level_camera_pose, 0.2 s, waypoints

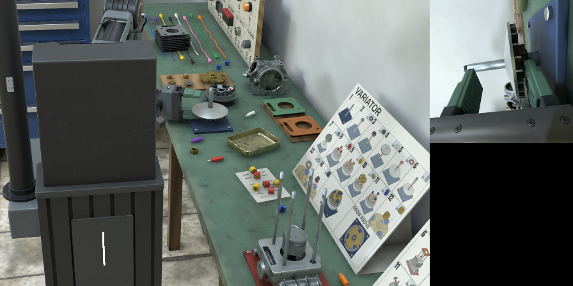R -6 883 1752, 99 -2 -12, 2 100 0, 58. Base. Camera 946, 3 50 87, 100 -6 0
R498721688599498488502600500058 B500500500

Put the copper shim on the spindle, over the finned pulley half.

R491720690599497489503600499058
